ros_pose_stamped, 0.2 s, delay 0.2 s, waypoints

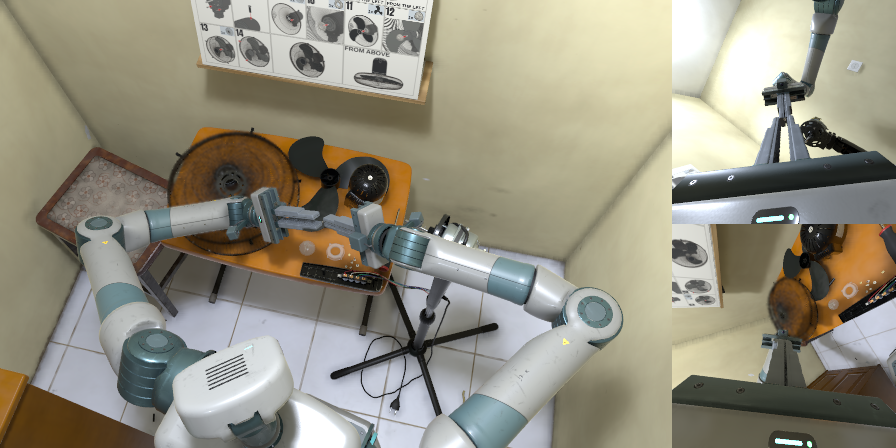R 530 111 1024, 22 78 -59, -50 -43 -75, 1. L 526 153 1006, 1 -86 50, -50 -44 -75, 13. Base. Camera -2 -182 2259, 39 20 -90, 41 -91 -3
right_pose: {position: {x: 0.5303, y: 0.1111, z: 1.0243}, orientation: {x: -0.845, y: 0.286, z: 0.021, w: 0.452}}
right_gripper: {position: 0.0012}
left_pose: {position: {x: 0.5259, y: 0.1530, z: 1.0058}, orientation: {x: 0.130, y: -0.481, z: 0.838, w: 0.221}}
left_gripper: {position: 0.0134}
base: {forward: 0.0000, left: 0.0000, turn_left: 0.000}

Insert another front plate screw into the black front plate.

right_pose: {position: {x: 0.5303, y: 0.1110, z: 1.0244}, orientation: {x: -0.845, y: 0.286, z: 0.021, w: 0.452}}
right_gripper: {position: 0.0023}
left_pose: {position: {x: 0.5261, y: 0.1365, z: 1.0120}, orientation: {x: 0.130, y: -0.480, z: 0.839, w: 0.221}}
base: {forward: 0.0001, left: -0.0004, turn_left: 0.000}
